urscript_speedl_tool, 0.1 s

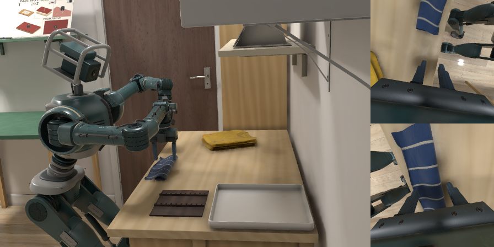R -116 537 1643, 0 100 0, 98 0 -18, 68. L -123 475 1879, -6 96 -26, -98 -1 18, 30. Base. Camera 591, -1 24 97, 100 6 0

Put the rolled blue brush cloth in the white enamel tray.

speedl(in_tool([-0.002, 0.005, 0.085, 0.00, 0.00, 0.00]), a=5) # right
rq_move(98) # right
speedl(in_tool([0.000, 0.000, 0.000, 0.00, 0.00, 0.00]), a=5) # left
rq_move(186) # left
set_base([0.000, 0.000, 0.00])
